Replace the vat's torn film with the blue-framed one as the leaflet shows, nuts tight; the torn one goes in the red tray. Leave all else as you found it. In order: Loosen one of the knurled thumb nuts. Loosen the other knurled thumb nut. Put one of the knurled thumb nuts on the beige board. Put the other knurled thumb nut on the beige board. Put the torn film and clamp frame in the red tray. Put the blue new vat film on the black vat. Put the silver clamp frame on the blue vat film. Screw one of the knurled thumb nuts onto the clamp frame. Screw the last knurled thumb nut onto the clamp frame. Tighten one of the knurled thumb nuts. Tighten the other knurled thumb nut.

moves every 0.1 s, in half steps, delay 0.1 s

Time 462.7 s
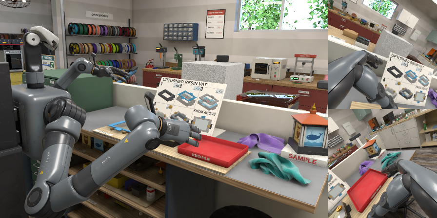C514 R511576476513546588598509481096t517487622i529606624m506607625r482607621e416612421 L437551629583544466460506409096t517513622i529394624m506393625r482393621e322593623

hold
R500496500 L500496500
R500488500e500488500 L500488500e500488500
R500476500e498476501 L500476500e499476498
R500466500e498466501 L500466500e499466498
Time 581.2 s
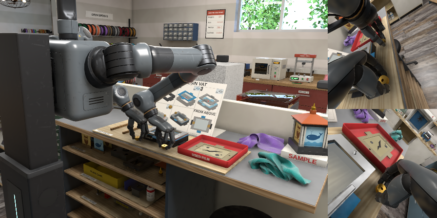C514 R499609533500600500589500454019t517529623i525566624m506564624r487541558e528514493 L467609557500600499405500532018t517472623i525437625m506437625r487459559e392496597

R502442503 L502442503m500506498
R508444509500498500500 L507442508t501490498r500499499
R520456523500492500500 L518456524
R536478546500484500500 L536478544500498500500
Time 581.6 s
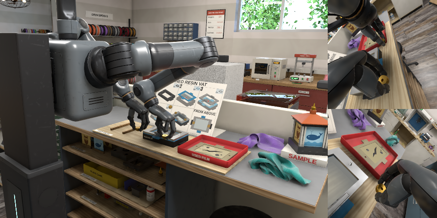C514 R499598534500600500589500455019t517529623i525566625m506564624r487542557e529508491 L467598558500600500405500532018t517472623i525437624m506437625r487458557e389488595

R549492562501480502500 L548490560t501488497i500505499r500499500
R553500564501480502500 L553498564500498500500i500506499
R547500558500480500500t501510498i499493499m500497499r500501499 L549500557
R538500547500482500500t501511497i499493498m500496498 L538500547502498499500
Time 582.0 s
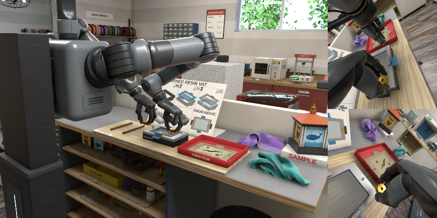C514 R510595547500600499595500469019t517529623i525566625m506564624r487542557e528506491 L478595571499600500405499531018t517472623i525437625m506437625r486457557e391491596

R526504534502486499500i499492498 L526502534
R514508520t502512497i499491498m500494499 L515508519500498500500
R508508509m500495499 L508508509
Rt501508498i499493498m500497499 L502504503
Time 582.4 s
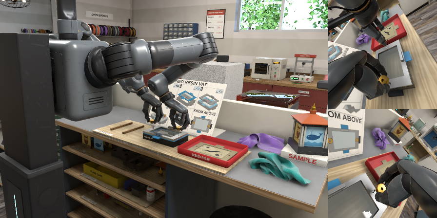C514 R516596553500600499597500477018t517530623i525565625m506563624r486543556e528506492 L483596577499600500405499530018t517472623i525437625m506437625r486457557e393494596

Rt501509498
hold
hold
R500502500 L502502499
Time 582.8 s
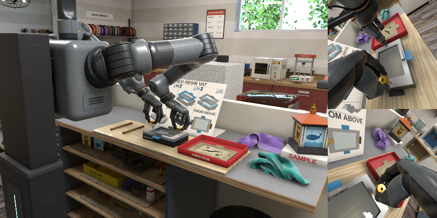C514 R516596554500600500597500477019t517529624i525565625m506563624r486543556e528506492 L483596577499600500405499530018t517472623i525437625m506437625r486457557e393494596

R502506499 L502506496
R502510499 L502508496
R500510500 L501508497
R500510500 L501508497
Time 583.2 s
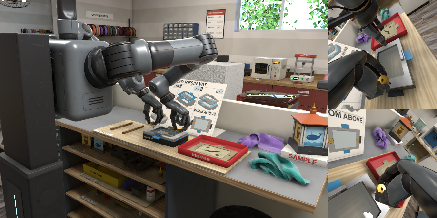C514 R516597554500600500597500477019t517529624i525565625m506563624r486543556e528507492 L484598577499600500405499530018t517472623i525437625m506437625r486457557e394495596

R500510500 L499510498
R500510500 L500510500
R500510500 L500510500
R499510498 L500510500
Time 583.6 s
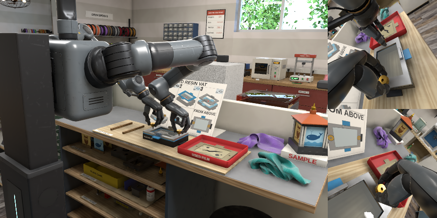C514 R516600554500600500597500477019t517529624i525565625m506563624r486543556e527509493 L484600577499600500405499530018t517472623i525437625m506437625r486457557e394497597

R499508498 L500508500
hold
Rt502511497
Rt502513496m500497499
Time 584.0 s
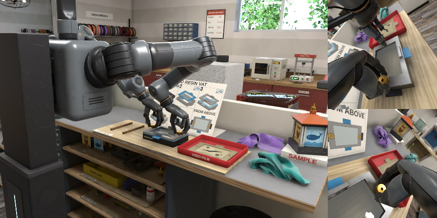C514 R516601554500600500597500477018t517529624i525565625m506563624r486543556e527509493 L484601577499600500405499530018t517472623i525437625m506437625r486457557e395498597

Rt502514496i499493498m500496499
R499504498501504502500 L497500499500506500500
R499504498501518502500 L496502500500518500500e483526510
R499504498500534500500 L495502503500534500500t502489497m500507497
R498504501497554499500 L495502503500554500500
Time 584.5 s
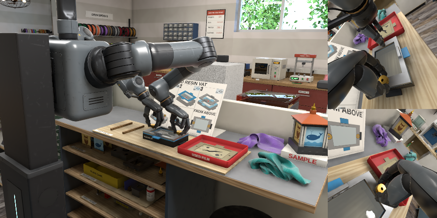C514 R516601554500600501596501471018t517529623i525565625m506563624r486543556e527510493 L484601577500600500407500536018t517471623i525437625m506437625r486457557e393501598

R498504501498572501500 L497502502498572501500
R500504500498588501500 L498502501498588501500
R501504502498600501500 L498502501500600500500
R501504502497604499500 L499502503501602502500
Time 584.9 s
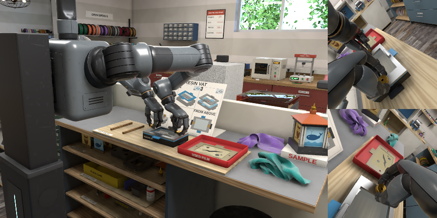C514 R516601554500600500569501428018t517529623i525565625m506563624r486543556e525516498 L484601577500600500437500578018t518471623i525436625m506436625r486457557e395511599

R500504500499602498500 L501502502501602502500e589522470
R501504502500602500500 L501502502499600503500
R503504501498604501500 L503502501501602502500
R503504501498604501500 L503500501501602502500
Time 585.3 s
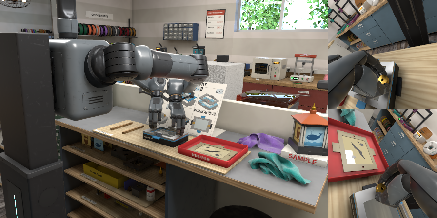C514 R516601554500600500488500401018t517530623i525565625m506563624r486543556e523527499 L484602577501600500520500598018t518471623i525437625m506437624r486457557e417518590

R503504501500602500500 L502500499501602502500
R503502501500602500500 L502500499503602501500
R502502499498604501500 L502500499503602501500
R502502499498604501500 L503500498501600502500t499489497
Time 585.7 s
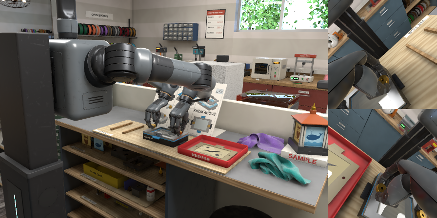C514 R516601553500600500428500430018t517530623i525566625m506564624r486543556e527532492 L484602577501600500577500563018t518471623i525437625m506437624r486457557e428519582

R502502499500604500500 L503500498501602502500e532460463
R502502499500602500500e528500408 L503500498502602499500
R502502499499604503500 L502500496502602499500
R502502499499604503500 L501500497500600500500
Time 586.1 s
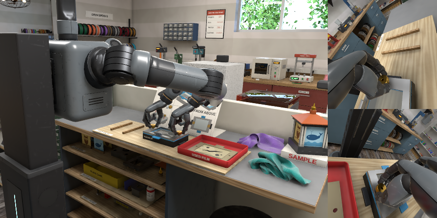C514 R516602553501600500400501501018t517530623i525566625m506563624r486543556e533534475 L484602577500600500600500491018t518471623i525437625m506437624r486457557e435512575

R501502497500604500500 L501500497500602500500
R501502497500602500500 L500500496500602500500
R501502497500588500500 L500500496500588500500
R501502497501548502500 L500500496500548500500
